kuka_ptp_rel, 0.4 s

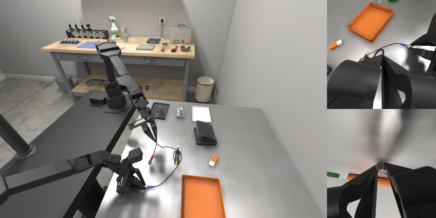R joints 62 37 84 -56 50 73, 433 -42 867, 72 -1 -70, -28 92 -29, 13. L joints 45 12 98 -2 25 158, 451 88 996, 51 -49 -71, -84 -46 -30, 1. Camera 576 -293 1478, -18 76 -63, 98 22 -1

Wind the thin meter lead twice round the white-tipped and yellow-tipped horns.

R: GRIP(2.5)
L: PTP_REL {A1 0.39, A2 13.02, A3 -20.24, A4 -0.74, A5 7.52, A6 8.52}
L: GRIP(0.0)
